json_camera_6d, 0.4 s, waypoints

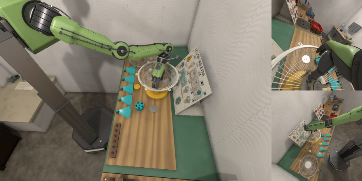R 151 -49 917, 5 68 73, -51 65 -56, 85, tips 15 -4 125, 23 97 126, 6 95 125, -10 40 66. Base. Camera 887, -7 -61 -79
{"arm": {"position": [0.151, -0.049, 0.917], "rotation": [0.856, 0.346, -0.384, -0.514, 0.649, -0.562], "gripper": 0.085, "thumb": [0.015, -0.004, 0.125], "index": [0.023, 0.097, 0.126], "middle": [0.006, 0.095, 0.125], "ring": [-0.010, 0.040, 0.066]}, "base": [0.000, 0.000, 0.000]}

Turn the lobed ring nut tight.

{"arm": {"position": [0.151, -0.058, 0.915], "rotation": [0.917, 0.332, -0.221, -0.397, 0.699, -0.595], "gripper": 0.078, "thumb": [0.015, 0.002, 0.125], "index": [0.023, 0.093, 0.126], "middle": [0.006, 0.090, 0.125], "ring": [-0.010, 0.040, 0.066]}, "base": [0.000, 0.000, 0.000]}
